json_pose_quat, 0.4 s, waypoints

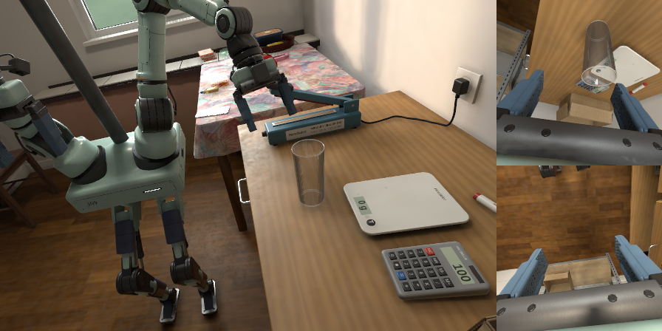R 293 48 318, 0 0 -100, 0 100 0, 94. L 188 505 230, 47 18 -86, -31 95 3, 94. Camera 774 439 525, -82 -2 -57, 11 98 -18
{"right": {"position": [0.293, 0.048, 0.318], "rotation": [0.000, 0.000, -1.000, 0.000], "gripper": 0.094}, "left": {"position": [0.188, 0.505, 0.230], "rotation": [0.255, -0.147, 0.954, 0.055], "gripper": 0.094}}

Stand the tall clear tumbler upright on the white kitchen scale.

{"right": {"position": [0.294, 0.048, 0.318]}, "left": {"position": [0.174, 0.543, 0.213], "rotation": [0.350, -0.204, 0.911, 0.079]}}
